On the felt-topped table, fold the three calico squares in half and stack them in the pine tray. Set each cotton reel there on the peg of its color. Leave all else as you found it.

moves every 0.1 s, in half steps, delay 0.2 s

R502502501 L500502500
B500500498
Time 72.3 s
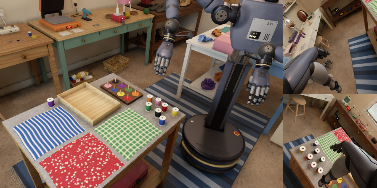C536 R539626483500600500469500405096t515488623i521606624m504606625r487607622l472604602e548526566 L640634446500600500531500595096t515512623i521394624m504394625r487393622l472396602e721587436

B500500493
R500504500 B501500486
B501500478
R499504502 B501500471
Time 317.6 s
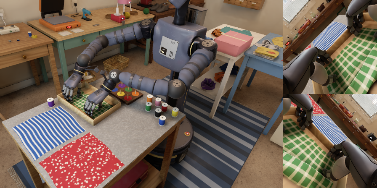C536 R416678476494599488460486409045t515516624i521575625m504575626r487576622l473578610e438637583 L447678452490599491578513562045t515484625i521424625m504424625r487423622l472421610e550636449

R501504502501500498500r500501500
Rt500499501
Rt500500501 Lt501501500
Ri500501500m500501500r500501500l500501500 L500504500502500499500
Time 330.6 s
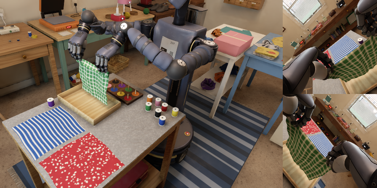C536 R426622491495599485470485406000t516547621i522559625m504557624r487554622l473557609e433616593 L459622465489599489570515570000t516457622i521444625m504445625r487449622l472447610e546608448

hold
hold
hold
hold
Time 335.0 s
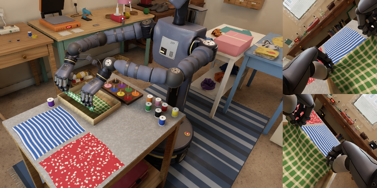C536 R409660470495599486471485405000t516547621i522559625m504557624r487554622l473557609e437630576 L443660445489599489569515571000t516457622i521444625m504445625r487449622l472447610e545620449

R503502503 L502502501
R504504507 L505504505
R508506510 L508506510
R509506513498500499500 L509508513
R512508516 L513508514
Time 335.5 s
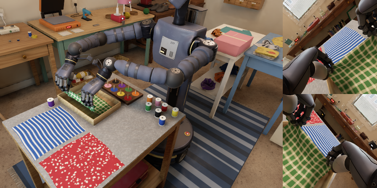C536 R410660471495599486471485405000t516547621i522559625m504557624r487554622l473557609e436630577 L444660445489599489569515571000t516457622i521444625m504445625r487449622l472447610e545620449

R516510519 L514510518
R517510521 L515510521
R517510523 L517510521
R517512523 L517510523
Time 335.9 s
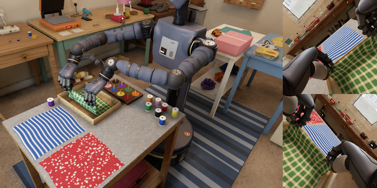C536 R413662475495599485471485406000t516547621i522559625m504557624r487554622l473557609e436632582 L446661449489599489569516571000t516457622i521444625m504445625r487449622l472447610e546621448

R517512521 L518512524
R517512521 L517514521e505498495
R517512521 L517514521e505496495
R515514521 L517514521e503498497
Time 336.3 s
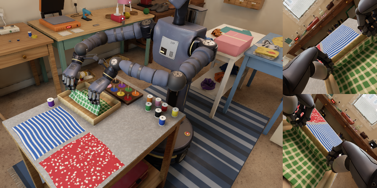C536 R416664479495599485471485406000t516547621i522559625m504557624r487554622l473557609e436633587 L450663454489599489569516571000t516457622i521444625m504445625r487449622l472447610e548623447

R515518521e498494522 L515516521
R515520521 L514520518
R514518518 L514520518
R514522518 L514522518
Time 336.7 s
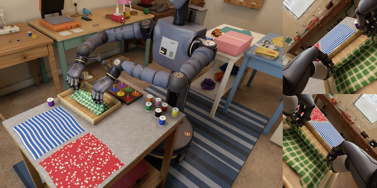C536 R420667484495599485471484406000t516547621i522559625m504557624r487554622l473557609e436633594 L454667459489599489569516571000t516457622i521444625m504445625r487449622l472447610e550624446

R512522516 L514522516
R510524515 L512522516
R509522513 L509522513
R508520510 L508520510
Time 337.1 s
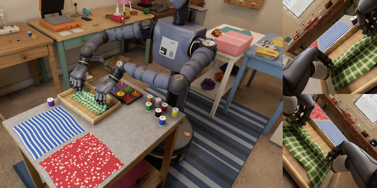C536 R423671488495599485471485406000t516547621i522559625m504557624r487554622l473557609e437635598 L457671462489599489569516571000t516457622i521444625m504445625r487449622l472447610e551627446

R506518508 L506518508
R505514505 L505514503
R503510503 L503510503
R501506502 L502506501
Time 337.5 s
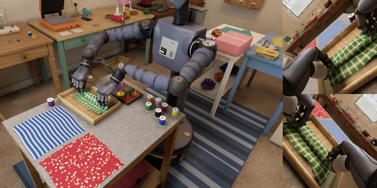C536 R424674490495599485471485406000t516547621i522559625m504557624r487554622l473557609e437635600 L458674464489599489569515571000t516457622i521444625m504445625r487449622l472447610e551629447

hold
R500502500
L500502500
R500502500
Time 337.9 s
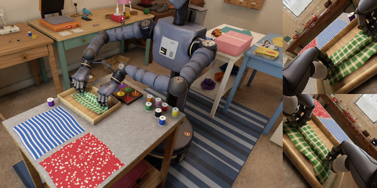C536 R424675490495599485471485406000t516547621i522559625m504557624r487554622l473557609e438636600 L458675464489599489569515571000t516457622i521444625m504445625r487449622l472447610e551630447

R501502504t501507497i499491497m500498499r500501500l500501500 L503502503t501489496i499509497m500503499r500498500l500498500
R502502507t499494501i499498499m500503500r500505500l499505500 L507502506t500501500i500501499m500498500r500493500l500495500
R504502509t499485503i499503500m500506501r500508500l500507500 L507502506t499510502i500494500m500493500r501492499l500488500
R504502509t499484503l500506500 L507502506i500496500m500495500r500492500l501494499
R502500507t499485502i500508501m500507501r500507500l500507500 L507500506t499514502i500491501m500491501r500490500l501493500
R502496507t500492501i500505501m500504501r500505500 L505498505t500508500l500494500
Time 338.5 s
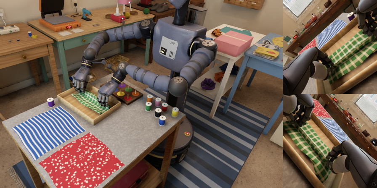C536 R425675491495599486471485406003t516541622i521559624m504559624r487559622l472561609e438636601 L459675465489599489569516571002t516460623i521443625m504443625r487444621l472441610e551630447

R501490504 L503492503m500496500
R501486502t500499500 L501484502t500501500i500499500
R502480501 L500478500e497474495
R500476500 L500476500
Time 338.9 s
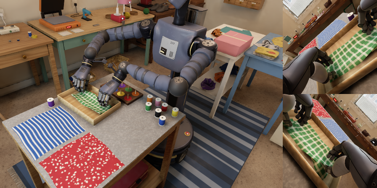C536 R425674493495599485471485406023t515527625i521566626m504566626r487566622l473568609e438635603 L460674466489599489569515571023t515472624i521434626m504434625r487434621l473432609e552629446

R500476500 L500476500
R500478500 L500478500
R501484498 L500484500
R500490500 L500492500
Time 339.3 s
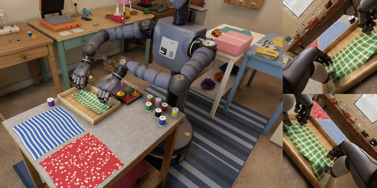C536 R425669493495599486471485406023t515528624i521566626m504566626r487566622l473568609e437633603 L460669466489599489569515571023t515472624i521434626m504434625r487434621l472432609e551626446

L500498500
hold
hold
hold
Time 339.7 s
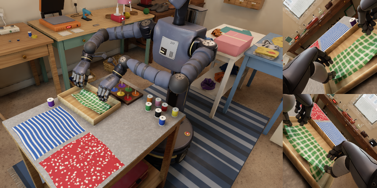C536 R425666493495599485471485406023t515528624i521566626m504566626r487566622l473568609e437632603 L460666466489599489569515571023t515472624i521434626m504434625r487434621l472432609e551625445

R501506498502500499500t500496500i500504500m500504500r500504500l500505500 L500504500501500498500t500504500i500496500m500496500r500496500l500495500
R501508496505500497500t500497500l500504500 L498508499503500497500l500496500
R502510494507500498500t500493500i500508500m500508500r500507500l500508500 L495512497505500495500t500507500i500492500m500492500r500493500l500492500
R502514494509500498500t500497500i500503500m500503500r500503500l500503500 L495516495508500494500t500503500i500497500m500497500r500497500l500497500
R500518494511500497500t500492500i500508500m500508500r500508500l500508500 L495518495510500492500t500508500i500492500m500492500r500492500l500492500
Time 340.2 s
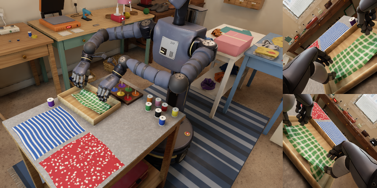C536 R425667492496599487471487405029t515525624i521569626m504569626r487569622l473571609e437633601 L460667466491599490569514571029t515475624i521431626m504431625r487431621l472429609e551625446

R500520494511500497500 L495520495508500492500
R502520494509500496500 L495520497506500493500
R501520496507500498500 L496520499505500495500
R501520498504500499500 L498520499505500497500
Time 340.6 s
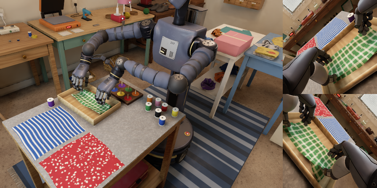C536 R425670491498600495471494405044t515518624i521577626m504577626r487577622l473580610e436633597 L459670465496600496569506572044t515483625i521423626m504423625r487423621l472420610e550626447

R498520499504500499500 L501520498503500497500
R500520500 L501520498
R500522500 L500520500
R500520500 L500520500
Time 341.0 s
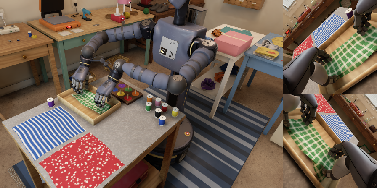C536 R425674491500600499471499404047t515516624i521578626m504578626r487579622l473581609e437634595 L458674465499600499570501572048t515484624i521422626m504422625r487421621l472419609e549628447

R500516500 L500516500502500501500
R500512500502500501500 L500514500
R500510500 L501510498
L500506500
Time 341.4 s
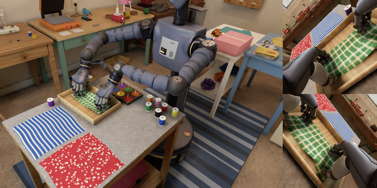C536 R425678491500600499471499404047t515516624i521578626m504578626r487579622l473581609e437636595 L458678465500600500570500572048t515484624i521422626m504422625r487421621l472419609e550630448

R502504501
hold
hold
hold
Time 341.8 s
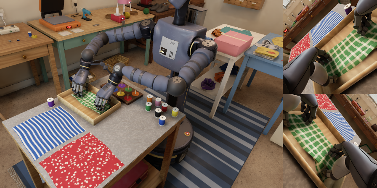C536 R425679491500600500471500404047t515516624i521578626m504578626r487579622l473581609e437636594 L458679465500600500570500572048t515484624i521422626m504422625r487421621l472419609e550631448

R500504500 L500506500
R500506500 L500508500
R500506500
Rt500498500i500501500m500502500r500502500l500501500 Lt500503500i500498500m500497500r500497500l500498500
R499506498i500502500 L499506498501500498500i500497500
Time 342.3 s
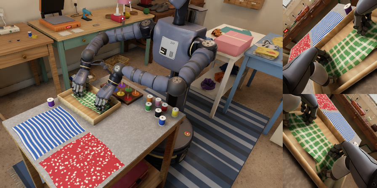C536 R425679491500600500471500404047t515516624i521578626m504578626r487579622l473581609e437636594 L458679465499600500570500572048t515484624i521422626m504422625r487421621l472419609e550631448

Rt500497500i500503500m500503500r500503500l500503500 L497506495t500503500i500496500m500496500r500497500l500497500
R499506496i500504500m500504500 L495506495t500503500i500494500m500495501r500497500l500496500
R499506496t500496500i500505500m500505500r500503500l500503500 L495506495t500503500i500493500m500494501r500497500
R497506495i500505499m500505500 L495506495t500504500i500492499m500493500r500496500l500496500
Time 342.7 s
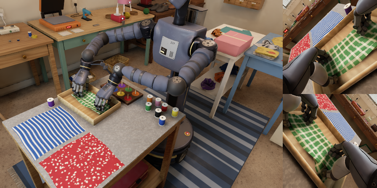C536 R425679491500600500471500404050t515514624i521579626m504580625r487581622l473582609e437636594 L458679465500600500570500572052t515487624i521420625m504419625r487418621l472417610e549631448

Rt501497500 L495506495m500493500
R499506498t501497500 Li500499500m500494500
Ri500499500 Li500502501
Ri500498501 Li500503501
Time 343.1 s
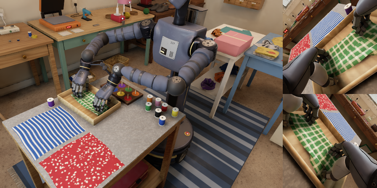C536 R425679490500600500471500404058t515511624i521584625m504584625r487584622l473585609e437636593 L457679464500600500570500572063t515491625i521412625m504414625r487414621l472411609e549631448

hold
hold
Rm500500501 Li500502500m500499501
Rt500502500r500497500l500497500 Li500503500m500500501
